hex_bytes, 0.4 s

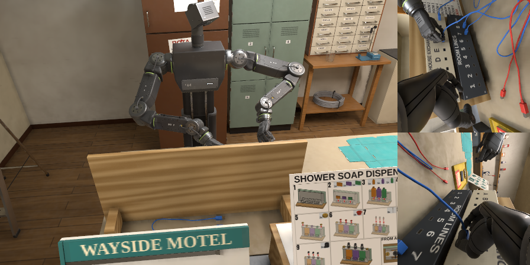R 68 825 1019, 9 72 -69, 100 -5 7, 0, tips 15 31 89, 16 46 91, 6 37 60, -8 34 53, -17 33 49. L 308 830 1156, 51 68 -52, 72 0 70, 16, tips 14 -19 91, 14 -60 91, 5 -37 63, -8 -34 55, -18 -33 50. Base. Camera 1019, -2 54 84, 100 4 0

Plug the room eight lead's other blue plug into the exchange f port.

7BC8028447FE8077F8FE48008008008008008008018017E38017FF7EE7FC8017EF8018047FD800800800CC38008008008008008008008008008008008008008008007FB800800
